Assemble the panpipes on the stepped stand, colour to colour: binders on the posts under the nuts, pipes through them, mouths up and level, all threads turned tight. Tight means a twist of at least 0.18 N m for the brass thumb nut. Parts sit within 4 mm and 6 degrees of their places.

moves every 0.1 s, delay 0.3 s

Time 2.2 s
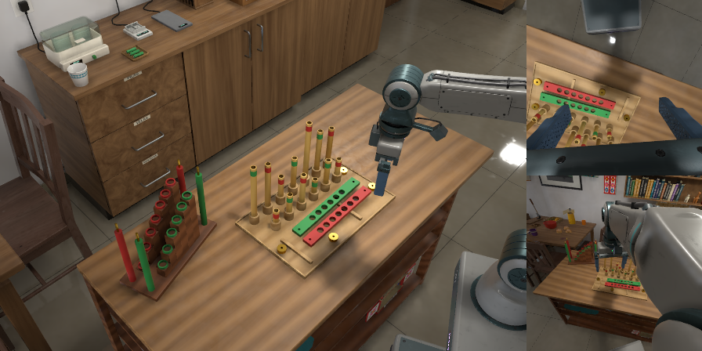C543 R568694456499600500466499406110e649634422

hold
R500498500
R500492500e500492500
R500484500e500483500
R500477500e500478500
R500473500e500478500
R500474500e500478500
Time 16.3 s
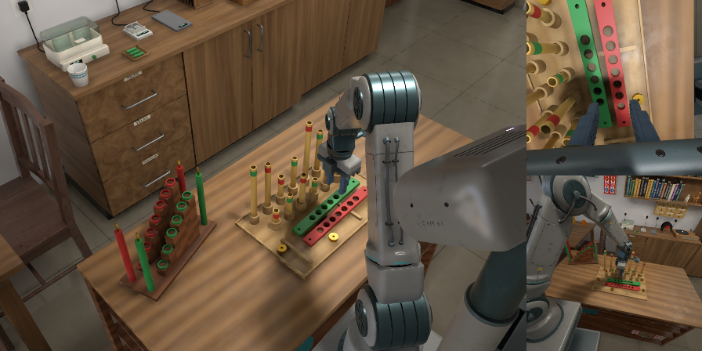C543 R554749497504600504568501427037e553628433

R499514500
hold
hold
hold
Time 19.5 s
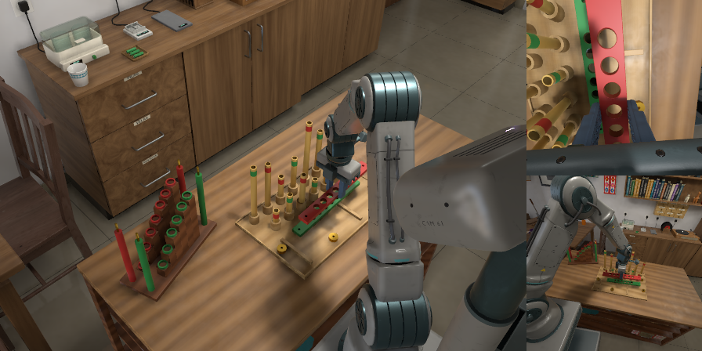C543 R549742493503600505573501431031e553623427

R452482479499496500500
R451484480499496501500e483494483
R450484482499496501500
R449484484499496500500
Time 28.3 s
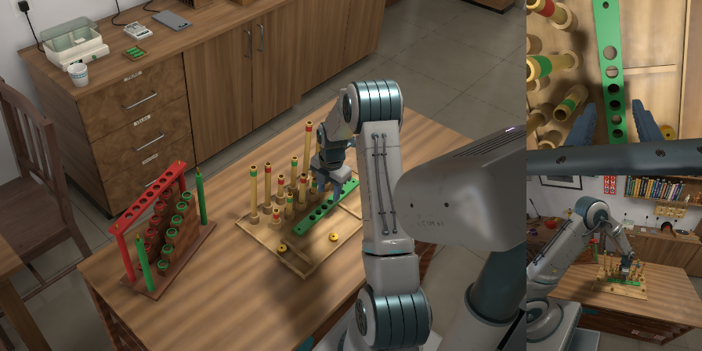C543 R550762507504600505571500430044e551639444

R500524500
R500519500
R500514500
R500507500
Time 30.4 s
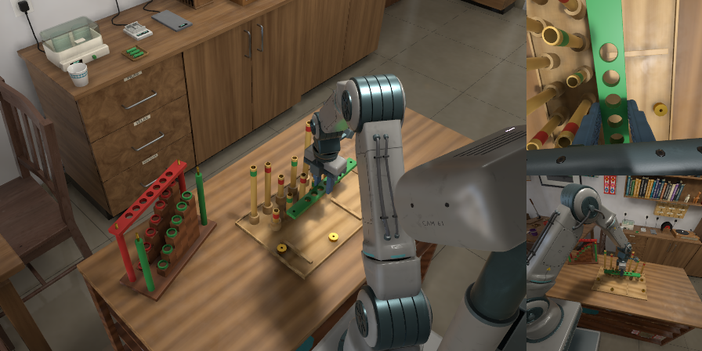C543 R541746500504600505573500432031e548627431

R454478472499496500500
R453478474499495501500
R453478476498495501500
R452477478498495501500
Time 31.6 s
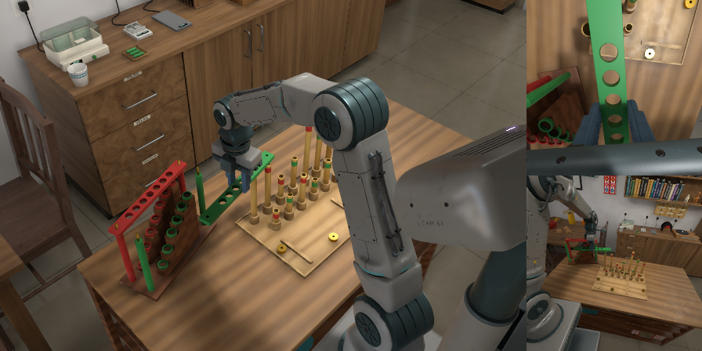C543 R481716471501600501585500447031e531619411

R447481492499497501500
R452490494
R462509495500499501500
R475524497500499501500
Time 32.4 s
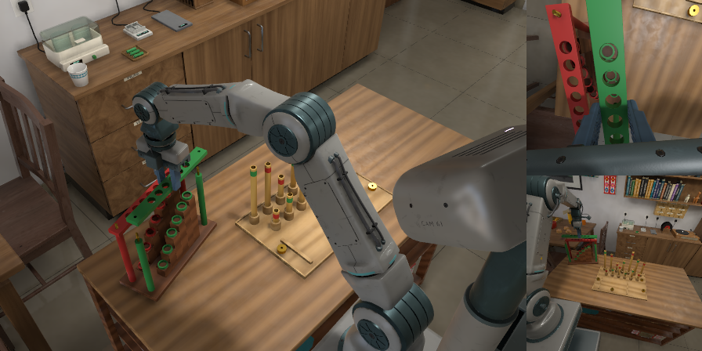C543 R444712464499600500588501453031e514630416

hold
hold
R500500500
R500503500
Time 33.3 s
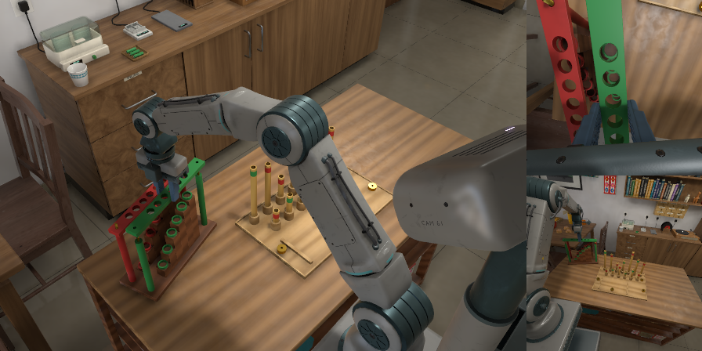C543 R444719464499600500588501453031e513631417

R500506500
R500506500
R500506500
R500506500
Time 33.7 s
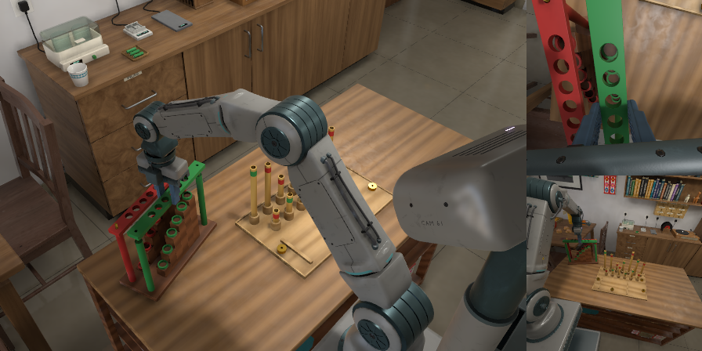C543 R444721464499600500589501454031e512631417

R500505500
R501505500
R500506500
R500506500
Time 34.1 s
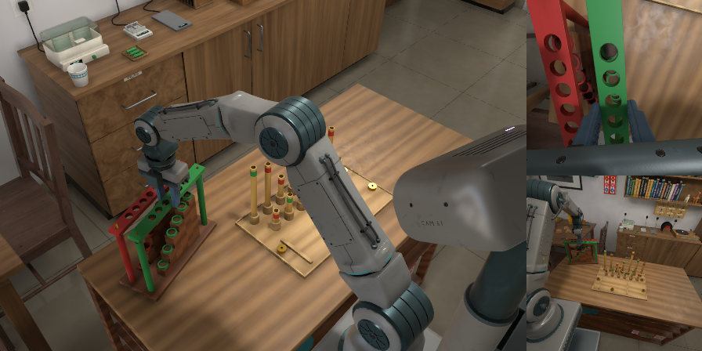C543 R444723464499600500589501454031e512632418

R500505500
R500503500
hold
R500501500500500500500
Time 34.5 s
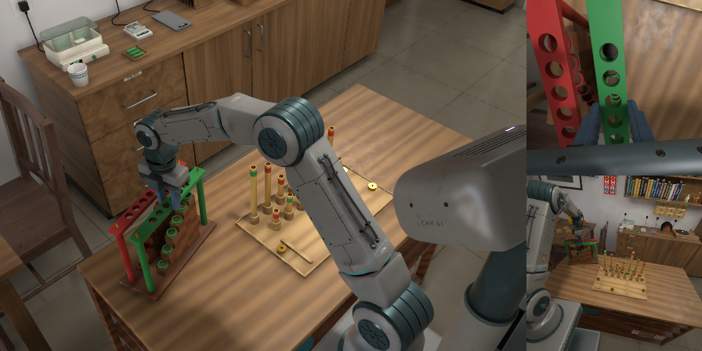C543 R444726464499600500589501454031e511633418

hold
R500501500500500500510
R500501500500500500509
hold
R500491500
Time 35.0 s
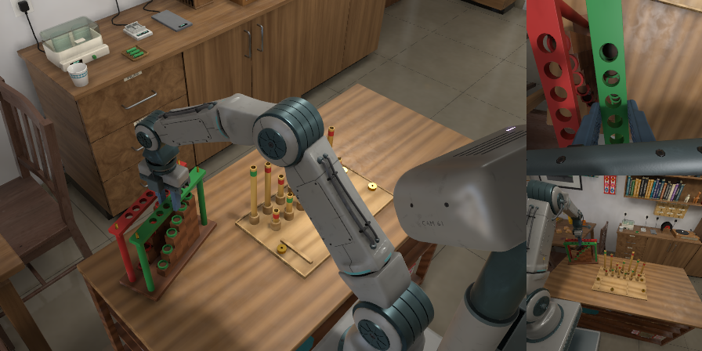C543 R444726464499600500589501454041e511633418

R501479500500500500496
R507474501500501500500
R517478501
R530492501500502500500
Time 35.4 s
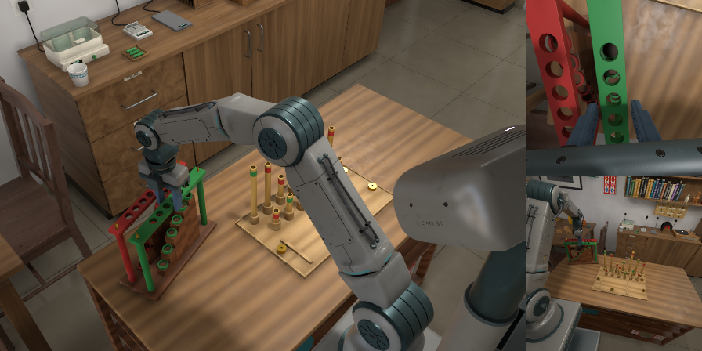C543 R444722464499600501589501454036e512632417

R542508502500503500500
R550519502500505500500
R553522503500506500500
R553521503500506499500
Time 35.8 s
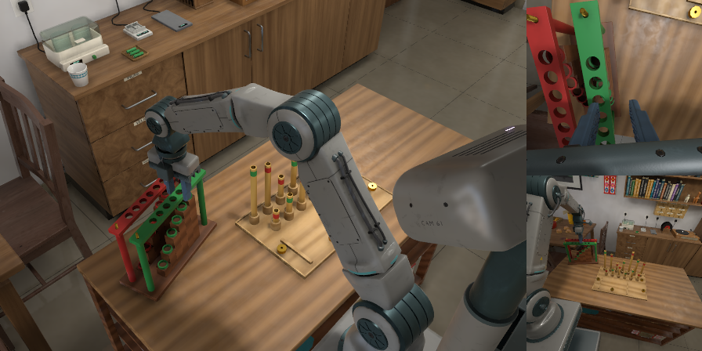C543 R456719465499600501587501451036e520626415

R553521503500507499500
R552522503500507500500
R553522502500507500500e515494498
R552523502500507500500
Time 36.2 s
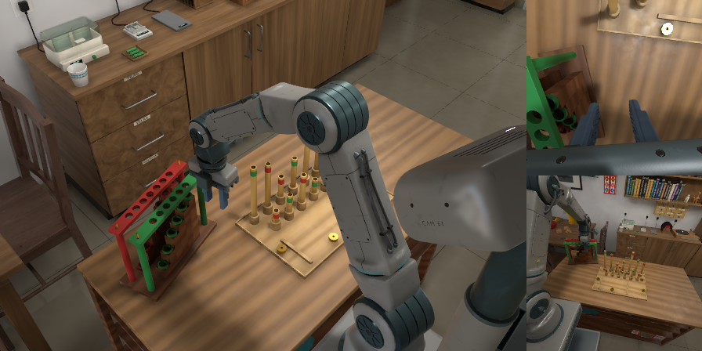C543 R478728466500600501582501443036e529621413

R550525502500507500500
R545532503499506500500
R539539503499505500500
R529546501500504499500
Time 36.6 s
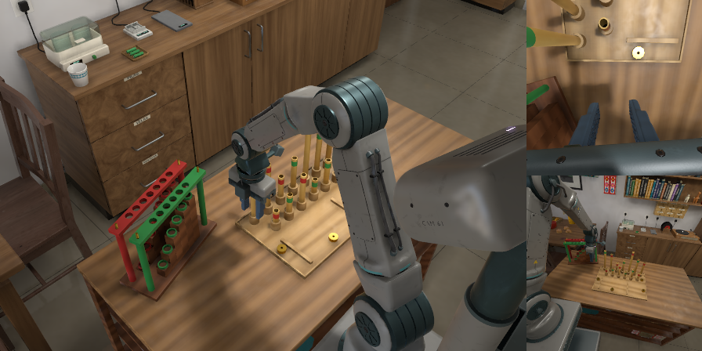C543 R502740467499600501575501434036e536619414

R520549500500503499500
R511544500500502500500
R505534501
R501520500
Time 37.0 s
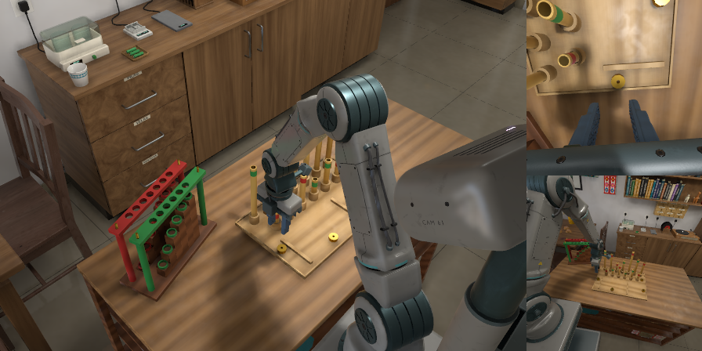C543 R513757467500600500572500430036e536625424

hold
hold
hold
R500507500
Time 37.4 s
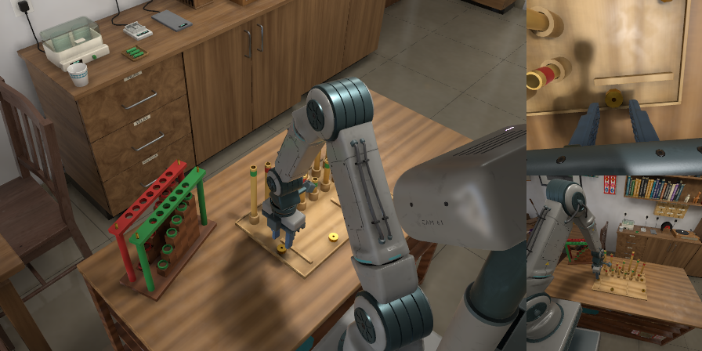C543 R514767468500600500571501430036e533630431

R500515500
R500519500
R500518500
R500513499
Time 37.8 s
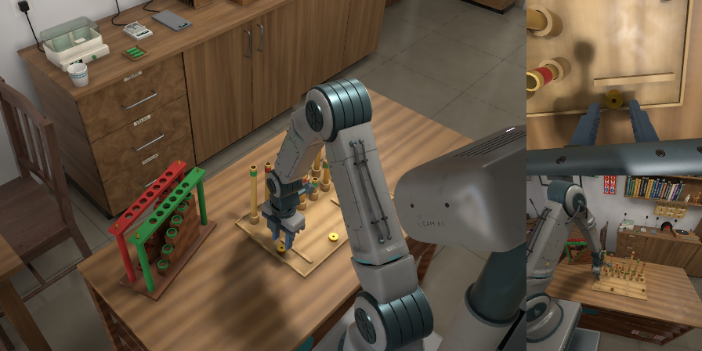C543 R514769468500600500571501430036e533632432

R499509500500500500464
hold
R500501500
hold
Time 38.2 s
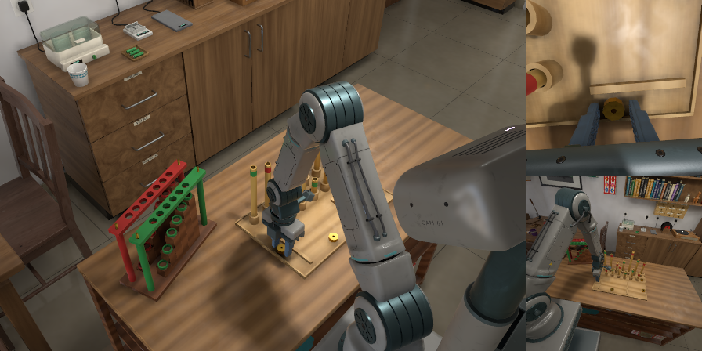C543 R514776468500600500571500430026e531636436

R500499500
R500490500
R499477500501499500500
R495463502501496500500
R489454505500491500500e509476473
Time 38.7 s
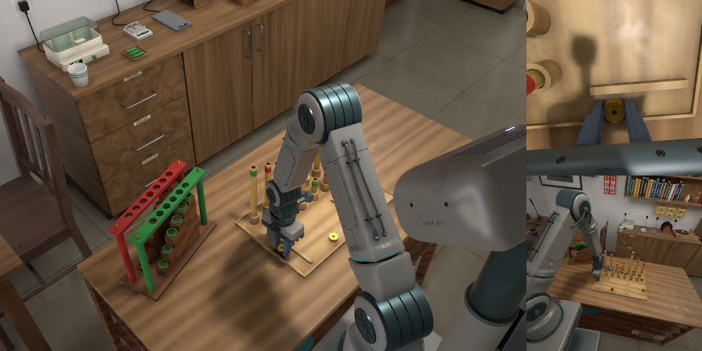C543 R514773468500600500571500430026e531635435

R480452510499484500500
R472455513500479500500
R466460515500473500500
R462462517500469500500
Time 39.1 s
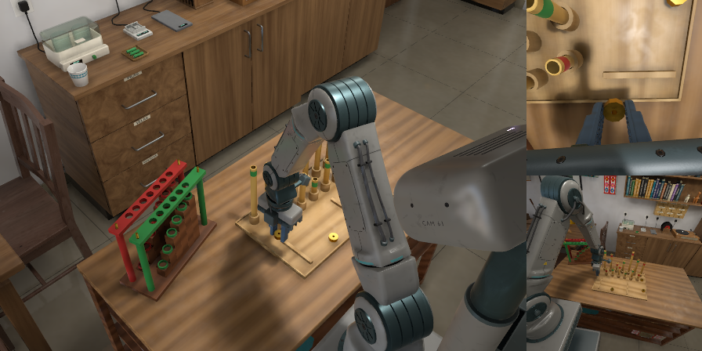C543 R509757470499600501580501440026e535626425

R461464518500467500500
R461464517500467500500
R461465517500467500500
R461464517500467500500
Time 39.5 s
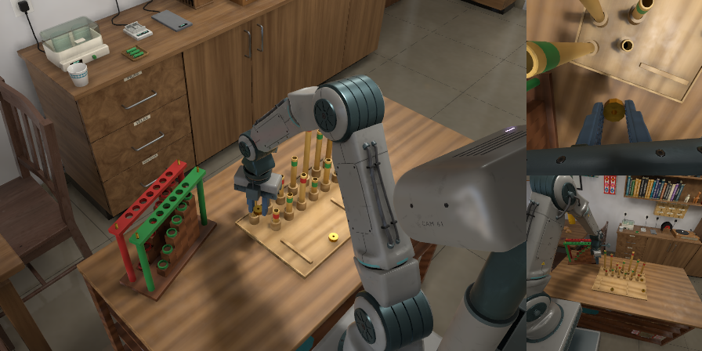C543 R492738477500600501599500485026e536624423

R461464517500466500500
R462464517500467501500
R462465517500471501500
R464468517500475500500
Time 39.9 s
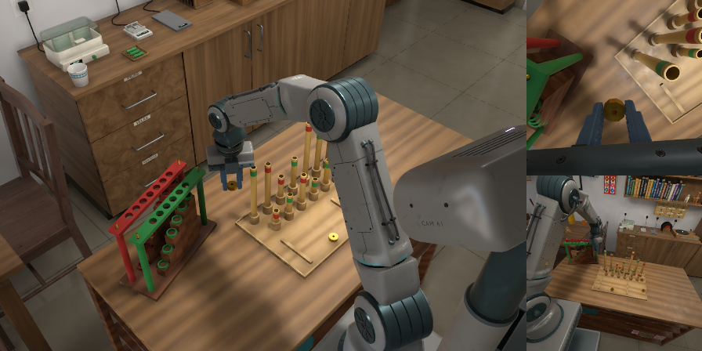C543 R475723484500600501594500534026e533628427

R469480514500480500500
R476495510500486500500
R487509506500493500500
R495517502500497500500
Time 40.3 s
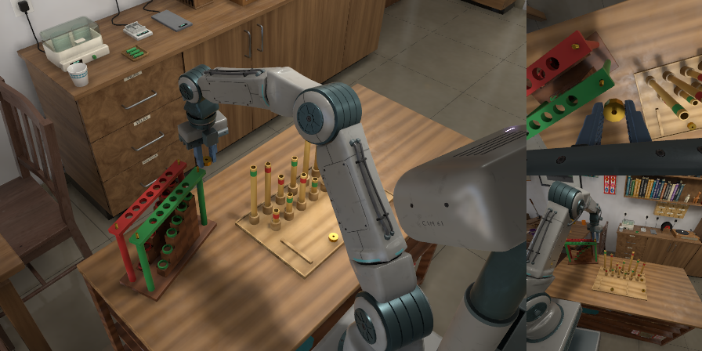C543 R463712490500600500579500562026e527635433

R499514500
hold
hold
hold
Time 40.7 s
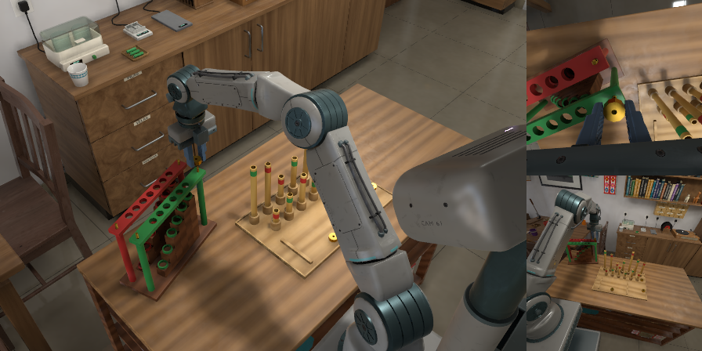C543 R459717492500600500574500567026e524639435

hold
R501500500
R501502500
R501504500
R500506500
R500506500
R500506500
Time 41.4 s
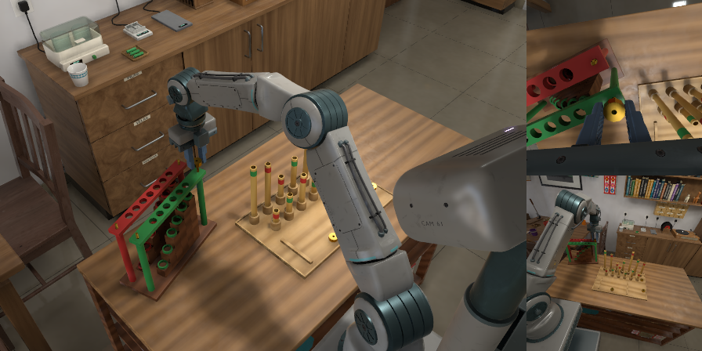C543 R459718492500600500574500567026e524639436

R500505500
R500506500
R500506499
R500505499
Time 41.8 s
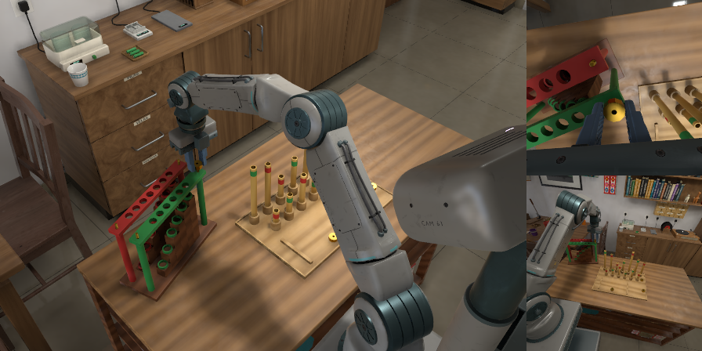C543 R459720492500600500574500567026e524640436

R500503500
hold
hold
R500502500500524500500
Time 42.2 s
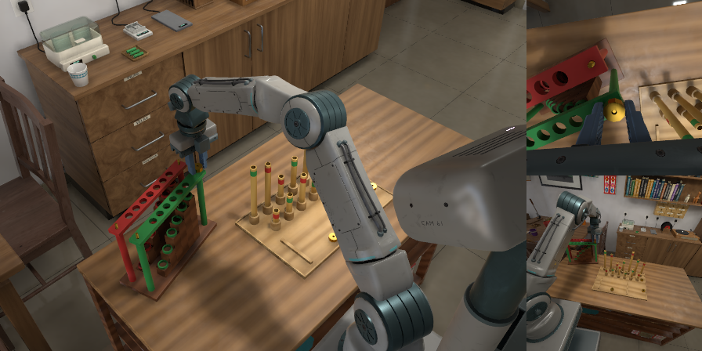C543 R459722492500600500574500567026e523640436

R500501500500548500500
R500501500500560500500
R500501500500561500500
R500501500500561500500
